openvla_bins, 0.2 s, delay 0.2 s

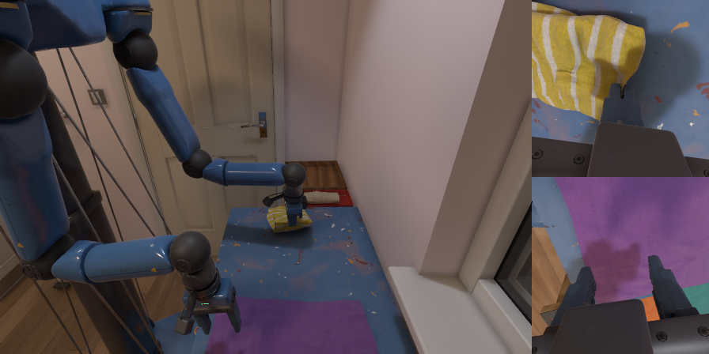R -98 332 624, 19 86 47, 98 -14 -15, 60. L 94 162 997, 4 76 65, 8 65 -76, 2. Base. Camera 1504, -5 -87 -48

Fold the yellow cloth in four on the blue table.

128 128 128 128 128 128 164 126 110 132 128 128 128 8 128 128 128
